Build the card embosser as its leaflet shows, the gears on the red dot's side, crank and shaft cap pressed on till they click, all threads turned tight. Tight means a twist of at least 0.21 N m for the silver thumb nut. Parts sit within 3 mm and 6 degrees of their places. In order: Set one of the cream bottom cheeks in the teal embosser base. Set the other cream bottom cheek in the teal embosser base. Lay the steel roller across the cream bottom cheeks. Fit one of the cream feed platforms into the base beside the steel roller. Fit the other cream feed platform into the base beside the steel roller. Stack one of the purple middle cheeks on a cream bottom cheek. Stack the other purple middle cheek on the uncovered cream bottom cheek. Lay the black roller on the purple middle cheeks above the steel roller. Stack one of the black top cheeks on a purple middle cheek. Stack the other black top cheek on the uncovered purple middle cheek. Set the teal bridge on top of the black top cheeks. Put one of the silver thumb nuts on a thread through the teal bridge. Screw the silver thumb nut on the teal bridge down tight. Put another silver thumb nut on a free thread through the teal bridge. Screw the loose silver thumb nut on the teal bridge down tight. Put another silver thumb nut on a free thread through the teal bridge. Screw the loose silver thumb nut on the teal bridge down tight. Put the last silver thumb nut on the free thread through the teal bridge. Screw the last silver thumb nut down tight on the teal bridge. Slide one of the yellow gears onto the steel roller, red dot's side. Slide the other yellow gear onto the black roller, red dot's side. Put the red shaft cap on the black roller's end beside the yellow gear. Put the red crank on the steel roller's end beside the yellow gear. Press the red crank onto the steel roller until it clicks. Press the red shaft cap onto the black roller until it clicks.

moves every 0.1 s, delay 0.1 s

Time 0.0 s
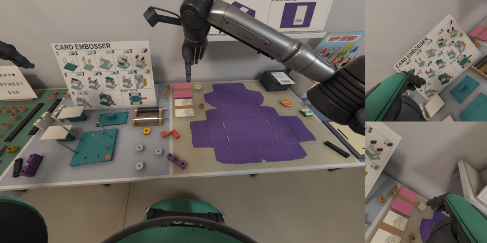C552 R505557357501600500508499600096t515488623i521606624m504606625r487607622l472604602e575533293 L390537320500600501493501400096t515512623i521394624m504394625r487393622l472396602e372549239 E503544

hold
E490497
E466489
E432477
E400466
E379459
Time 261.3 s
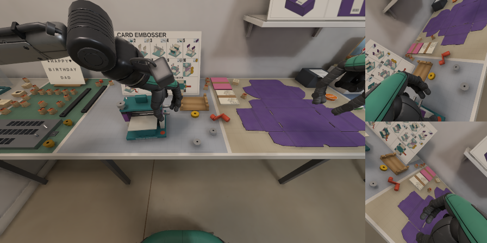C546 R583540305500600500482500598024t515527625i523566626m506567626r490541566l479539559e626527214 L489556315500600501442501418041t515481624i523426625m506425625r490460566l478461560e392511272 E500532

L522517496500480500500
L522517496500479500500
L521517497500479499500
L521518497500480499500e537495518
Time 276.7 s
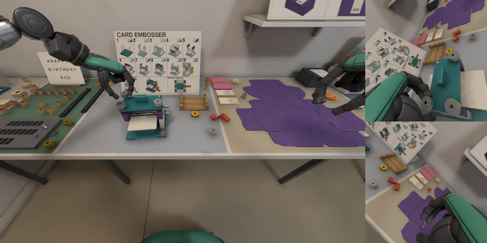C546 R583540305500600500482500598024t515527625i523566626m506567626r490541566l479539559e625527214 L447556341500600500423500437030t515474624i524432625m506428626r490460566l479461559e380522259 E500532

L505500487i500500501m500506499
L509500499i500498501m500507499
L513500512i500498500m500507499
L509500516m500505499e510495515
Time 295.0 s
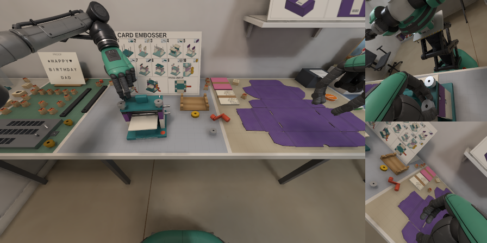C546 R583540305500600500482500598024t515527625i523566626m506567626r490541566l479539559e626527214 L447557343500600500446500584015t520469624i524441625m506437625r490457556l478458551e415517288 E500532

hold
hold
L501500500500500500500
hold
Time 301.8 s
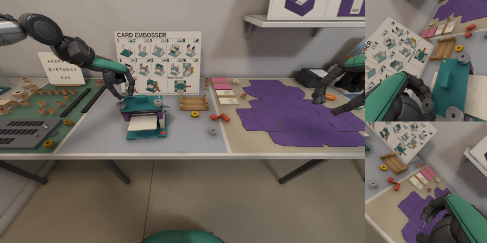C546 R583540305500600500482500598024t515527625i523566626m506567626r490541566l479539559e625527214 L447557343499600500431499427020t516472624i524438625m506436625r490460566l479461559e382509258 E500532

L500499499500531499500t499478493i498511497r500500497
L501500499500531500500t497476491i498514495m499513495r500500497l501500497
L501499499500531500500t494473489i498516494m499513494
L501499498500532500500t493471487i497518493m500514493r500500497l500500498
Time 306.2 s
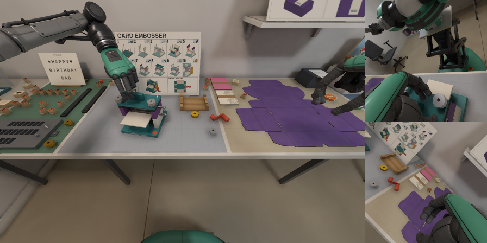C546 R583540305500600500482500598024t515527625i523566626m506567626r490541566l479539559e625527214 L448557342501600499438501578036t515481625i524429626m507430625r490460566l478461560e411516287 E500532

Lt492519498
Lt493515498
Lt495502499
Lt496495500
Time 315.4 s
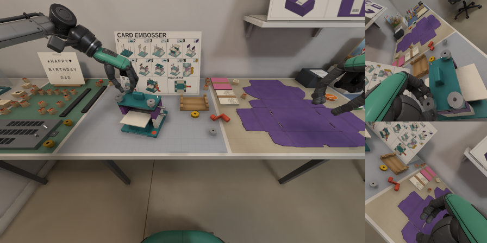C546 R583540305500600500482500598024t515527625i523566626m506567626r490541566l479539559e626527213 L446558353501600500401501487016t520471624i525438626m505442624r490457556l478458551e395515275 E500532

hold
Lt488470487
L500499499500500500500
hold
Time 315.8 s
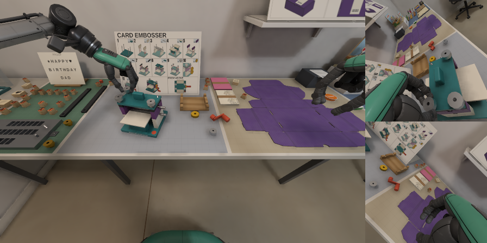C546 R583540305500600500482500598024t515527625i523566626m506567626r490541566l479539559e625527214 L446558353501600500401501486017t518471624i525438626m505441624r490457556l478458551e394515275 E500532

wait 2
Lt492472488m501509496
Lt494486496i498510497m501504498
Lt499500500i500499500m499500500
Lt500501500m500499500
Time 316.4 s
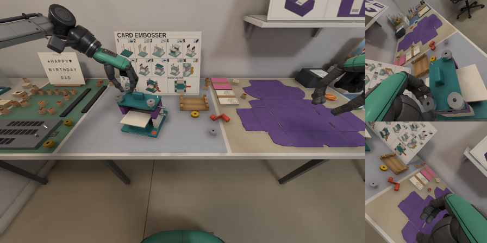C546 R583540305500600500482500598024t515527625i523566626m506567626r490541566l479539559e625527214 L446558353501600500401501484017t517471624i525438626m505441624r490457556l478458551e394515275 E500532

Lt499501500i500499500m500498500
Lt499501500i500499500m500497500
Lt499503500i500497500m500496500
L500500500t499508499i499490499m501489500r500500503l500501501
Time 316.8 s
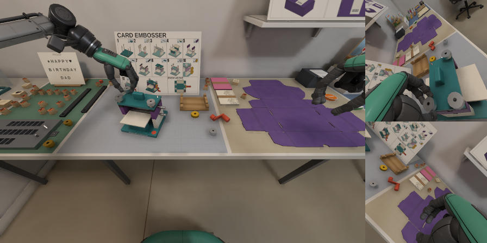C546 R583540305500600500482500598024t515527625i523566626m506567626r490541566l479539559e625527214 L446558353501600500401501485022t517474624i526435626m504438625r490457556l478458551e394515275 E500532

L500500500t498509500m501486500r500500504l501502505
Lt499505500m502491500r500504505l500502504
Li499498500m501497501r500502506l501502506
Lt500499500r500500503
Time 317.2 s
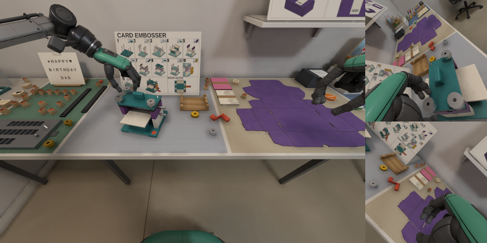C546 R583540305500600500482500598024t515527625i523566626m506567626r490541566l479539559e625527214 L446558353501600500401501486042t516482624i525426625m505425625r490458560l478460554e394515275 E500532

Lr500499503l501500504
L501490499500501501500r500500502l500500502
L504476498
L512468496501495501500
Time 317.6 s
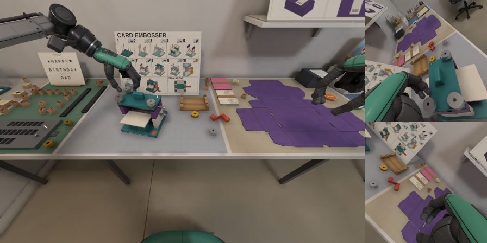C546 R583540305500600500482500598024t515527625i523566626m506567626r490541566l479539559e625527214 L446557353501600500401501486041t516481624i524425626m506426626r490459564l479461559e395515275 E500532

L523471494500487501500r500501501
L530478492500482501500e498483492
L534486491500480500500e499481492
L535492491500480500500
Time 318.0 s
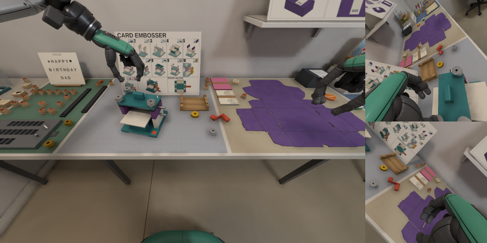C546 R583540305500600500482500598024t515527625i523566626m506567626r490541566l479539559e625527214 L454545351499600500404499472041t516481624i524425626m506426626r490460566l478461559e395509273 E500532

L536497490500480500500
L536501490500480500500
L536505489500480500500
L536508489500480500500e513479499
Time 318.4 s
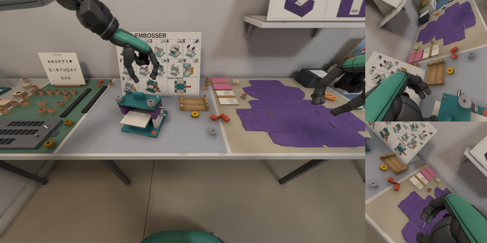C546 R583541305500600500482500598024t515527625i523566626m506567626r490541566l479539559e625527214 L467544348499600500414499449041t516481624i524425626m506426626r490460566l478461559e395502271 E500532

L536510489500480500500e517477500
L536513488500480500500e522475501
L536515488501479500500
L535516488501479500500e529480506
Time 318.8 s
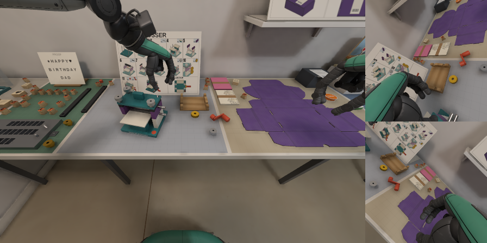C546 R583540305500600500482500598024t515527625i523566626m506567626r490541566l479539559e625527214 L482547343499600500432499427041t516481624i524425626m506426626r490460566l478461559e403493271 E500532

L534517488500480499500e530488510
L534519488500480499500e535489511
L534520488500479500500
L534520488500479500500
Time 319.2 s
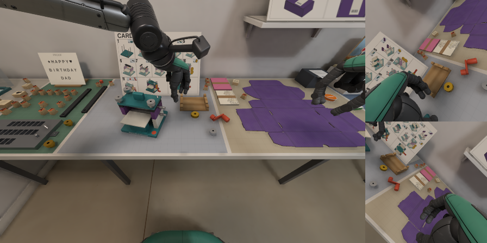C546 R583540305500600500482500598024t515527625i523566626m506567626r490541566l479539559e625527214 L496554338499600500456499410041t516481624i524425626m506426626r490460566l478461559e416487275 E500532

L533520488500480500500
L532521488500480500500e541506513
L531521488500479499500e537518518
L531522488500479499500e535526520
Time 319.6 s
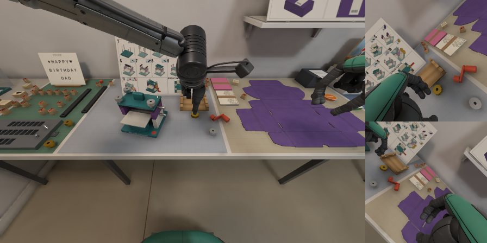C546 R583541305500600500482500598024t515527625i523566626m506567626r490541566l479539559e625527214 L511564332499600500487499401041t516481624i524425626m506426626r490460566l478461559e434485279 E500532

L531522488501480500500e538526517
L529521488500482500500e538526513
L527518490500483500500e533529511
L518514493500488500500e523526509
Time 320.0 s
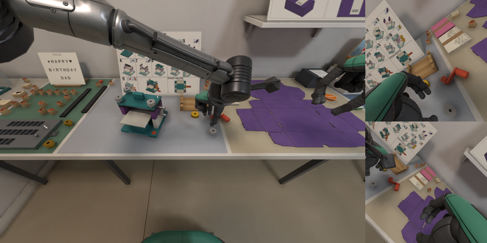C546 R583540305500600500482500598024t515527625i523566626m506567626r490541566l479539559e625527214 L524573327499600500515500401041t516481624i524425626m506426626r490460566l478461559e449495286 E500532

L508506497
hold
hold
hold
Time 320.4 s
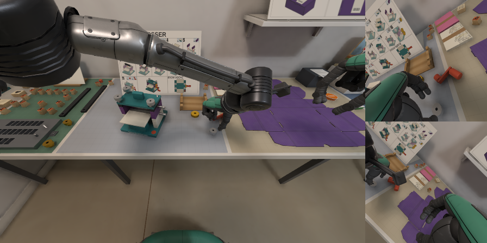C546 R583540304500600500482500598024t515527625i523566626m506567626r490541566l479539559e625526214 L529576325499600500526500403041t516481624i524425626m506426626r490460566l478461559e455501287 E500532

hold
L499511500e499511505
L499522500e498521508
L499527499e497528510
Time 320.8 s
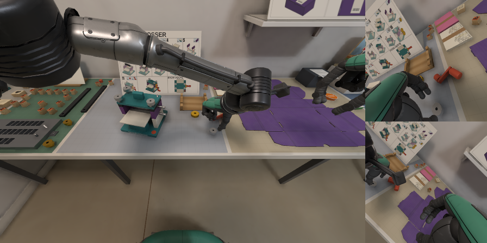C546 R583540305500600500482500598024t515527625i523566626m506567626r490541566l479539559e625527214 L529578325499600500526500403041t516481624i524425626m506426626r490460566l478461559e455503288 E500532

L499524500e498526508
L500515500e499515504
L500505500e500505501
hold
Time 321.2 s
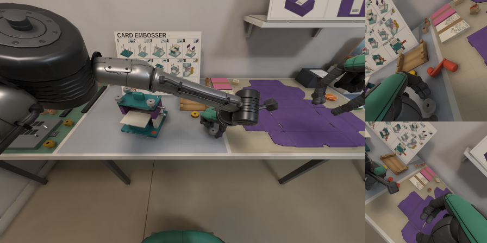C546 R583540305500600500482500598024t515527625i523566626m506567626r490541566l479539559e625527213 L529588326500600500526500403041t516481624i524425626m506426626r490460566l478461559e454513291 E500532

hold
L500500499500499500500t499498500i500503500m500503500
Lt499496500i500506500m500506500e497507502
Lt500496500
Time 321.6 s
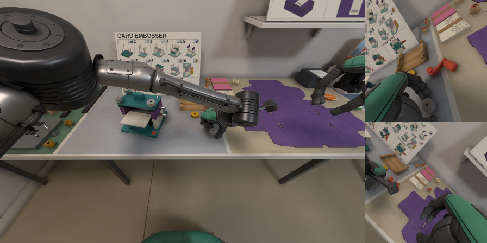C546 R583541305500600500482500598024t515527625i523566626m506567626r490541566l479539559e625527214 L529588325500600500526500404038t515480624i524427626m506427626r490460566l478461559e454513292 E500532

L499500500t500496501i500506500m500506500
Lt500496501i500506500m500506500
Lt500496500i500506500m500506500
Lt500494500i500506500m500506500
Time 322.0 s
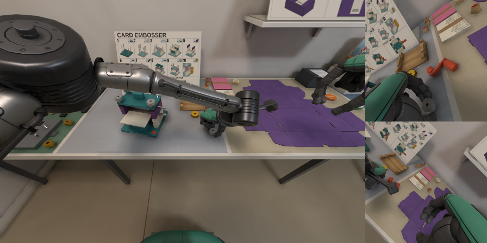C546 R583540305500600500482500598024t515527625i523566626m506567626r490541566l479539559e625527214 L528588325500600500526500404027t515476625i524434626m506434626r490460566l478461559e454515292 E500532

Lt500493500i500506500m500506500
Lt500497499i500502499m500502499
Lt501491497i499503498m500504497r500500499l501500499
Lt501484495i499506497m500507496r500500497l501499497
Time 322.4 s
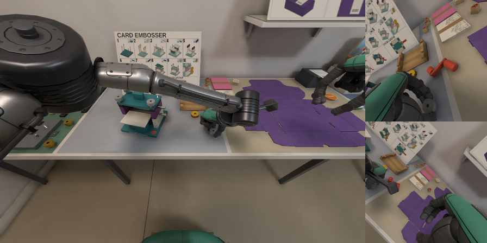C546 R583540305500600500482500598024t515527625i523566626m506567626r490541566l479539559e625527214 L528588325500600500526500404022t515474625i524438626m506438626r490460566l478461559e454514292 E500532

Lt502480494i498508497m500509496
L500497500t501482495r500500497
L500484500r500500497l500500498e494502501
L497470501i499508498l500500498e489498501
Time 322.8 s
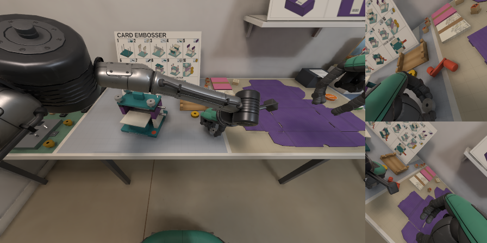C546 R583540305500600500482500598024t515527625i523566626m506567626r490541566l479539559e625527214 L528587325499600500526500404020t515473624i523438625m506438625r490460563l479460556e454514292 E500532

L487460505500501500500t501488497i499506499m500507498r500500497l500499498e480487499
L476457510500502500500r500500497l501499498
L465460517500503500500l500499498
L457469520500503500500r500499497l500499498
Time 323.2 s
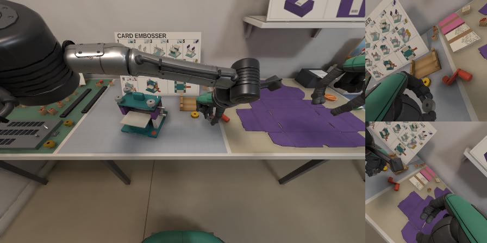C546 R583541305500600500482500598024t515527625i523566626m506567626r490541566l479539559e625527214 L522571328500600500524500403020t515473624i523438626m506437626r490460559l479459553e446511292 E500532

L453475523500503500500l500499498
L452476523500503500500t501486497m499508497e456490490
L451478522500503501500t501487497m499507497r500499499
L451478521
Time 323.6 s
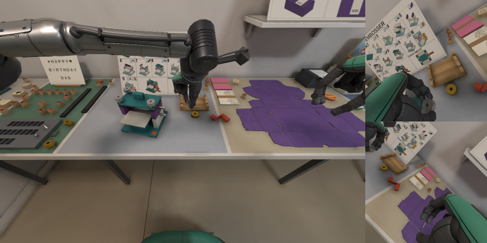C546 R583540305500600500482500598024t515527625i523566626m506567626r490541566l479539559e625526213 L503560338500600500520500402020t515473624i523438626m506438626r490459557l478458551e428506289 E500532

L450481518500502500500t501486496m500508497r499498499
L449485515500502500500t501484495i499507497m500508496e462500483
L456492511t501482495i499508497m500509496e467502484
L466496507e477503488
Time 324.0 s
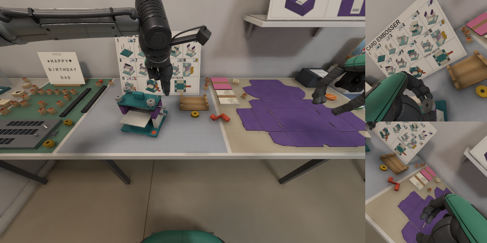C546 R583540305500600500482500598024t515527625i523566626m506567626r490541566l479539559e625527214 L485553344499600500517500402020t515473624i523438625m506438626r490457556l478458551e411506283 E500532

L482499503e487502493
Lt501488497i499505499m500506498e496499497
hold
Lm500507497
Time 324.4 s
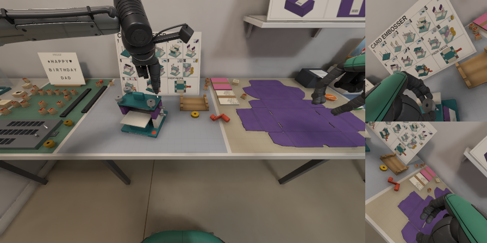C546 R583540305500600500482500598024t515527625i523566626m506567626r490541566l479539559e626527214 L475553347499600500517501401020t515473624i524438625m506438626r490457556l478458551e405506280 E500532

L500498500500501500500
hold
L500500500500500500500
L500503500
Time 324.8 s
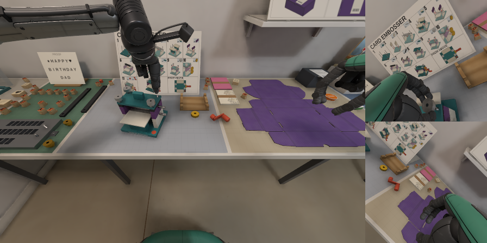C546 R583540305500600500482500598024t515527625i523566626m506567626r490541566l479539559e625527214 L476552346499600500516500401020t515473624i524438626m506438626r490457556l478458551e405506280 E500532

L500505499
L500505499501500500500
L500505499
L500504500
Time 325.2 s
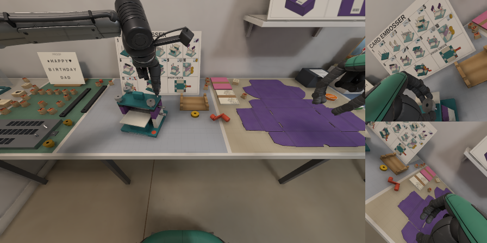C546 R583540305500600500482500598024t515527625i523566626m506567626r490541566l479539559e625527214 L476554346499600501517501401020t515473624i524438626m506438626r490457556l478458551e404507280 E500532

L500504500
L500504500
L500504500
L500502500
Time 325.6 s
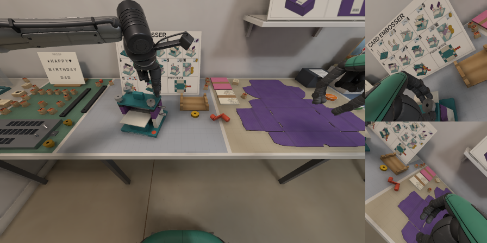C546 R583540305500600500482500598024t515527625i523566626m506567626r490541566l479539559e625527214 L476556346499600501517501401020t515473624i523438625m506438625r490457556l478458551e404507280 E500532

Lt501486496
Lt501484496i499506498m500507497
Lt501486496i500505498
L500500500500504500500t501483496i499506498
L500500500500512500500t501481495i499507498m500508497
L500500500500519500500
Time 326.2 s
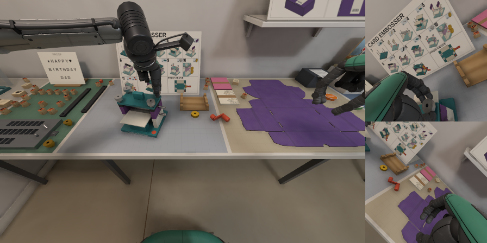C546 R583540305500600500482500598024t515527625i523566626m506567626r490541566l479539559e625527214 L476556346499600501515501401020t515473624i524439625m506438625r490457556l478458551e404508280 E500532

L500500500500521500500t501483495i499506498
L501500501500521500500t501482495i499507498
L501500501500521500500t501485496i499506498m500507497e491503494
L501500501500516500500t501483495i499507498m500508497
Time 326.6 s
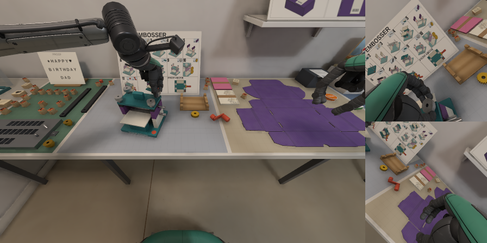C546 R583540305500600500482500598024t515527625i523566626m506567626r490541566l479539559e626527214 L476556346499600501487501401020t515473624i524439625m506438625r490457556l478458551e399511278 E500532

L500500501500508500500t502482495
hold
hold
Lt501486496i499505498m499506497
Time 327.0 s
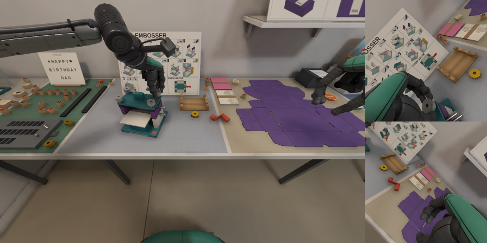C546 R583540305500600500482500598024t515527625i523566626m506567626r490541566l479539559e625527214 L476556346499600501472501404020t515474625i524439625m506438625r490457556l478458551e397511277 E500532

Lt500495499i500501499m500502499
Lt500501500i500499500m500499500
Lt500501500i500498500m500498500
Lt500501500i500498500m500498500
Lt500501500i500497500m500497500
Lt500502499i500497500m500497500
Lt500502499
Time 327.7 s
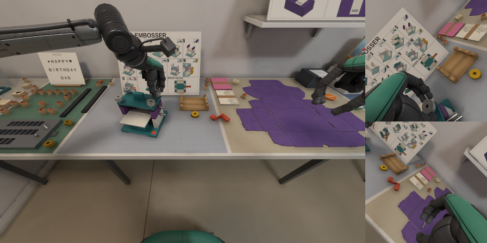C546 R583540305500600500482500598024t515527625i523566626m506567626r490541566l479539559e625527214 L476557347499600501473501404026t515477625i524436625m506435625r490457556l478458551e397511277 E500532

Lt500502500
Lt500500501i500497500m500498500r500501502l500501501
L498500500t500497500r501503503l500500503
L488499501499500499500r500502506l500501503
L479498502t500497500r500501504l501502506
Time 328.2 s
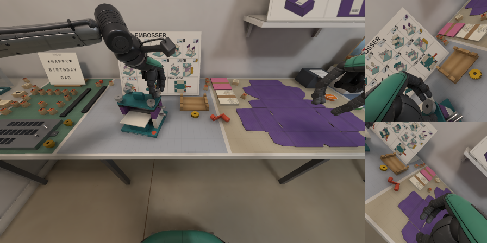C546 R583540305500600500482500598024t515527625i523566626m506567626r490541566l479539559e625527214 L476557347499600501473501404030t515478625i524433625m506432625r490459558l478459552e397511276 E500532

L482497497499500499500r500500503
L493499491r500500502
L505499492r500500502l500500502
L512500496i499501500r500500502
